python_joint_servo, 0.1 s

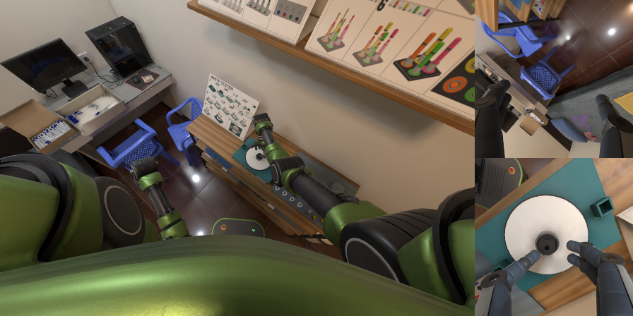R joints -15 34 43 -8 -114 -14, 577 -96 111, 3 3 -100, 88 47 5, 41, tips 0 -30 145, 12 27 146, -12 28 146. L joints 35 -18 124 -26 -106 -32, 327 462 215, 42 39 -82, -90 5 -44, 126, tips 0 75 145, 12 -74 147, -12 -74 147. Torso joints 816. Base. Camera 96 6 981, 44 4 -90, 8 -100 0
right.servo_j([-0.266, 0.602, 0.747, -0.135, -1.986, -0.237])
right.gripper.move(0.041)
right.move_thumb(0.000, -0.030, 0.145)
right.move_index(0.012, 0.027, 0.146)
right.move_middle(-0.012, 0.028, 0.146)
left.servo_j([0.614, -0.309, 2.166, -0.446, -1.847, -0.562])
left.gripper.move(0.126)
left.move_thumb(0.000, 0.075, 0.145)
left.move_index(0.012, -0.074, 0.147)
left.move_middle(-0.012, -0.074, 0.147)
torso.move(0.816)
base.move(0.000, 0.000, 0.000)

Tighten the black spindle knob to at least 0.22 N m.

right.servo_j([-0.329, 0.515, 0.894, -0.468, -1.878, -0.822])
right.gripper.move(0.040)
right.move_index(0.012, 0.028, 0.146)
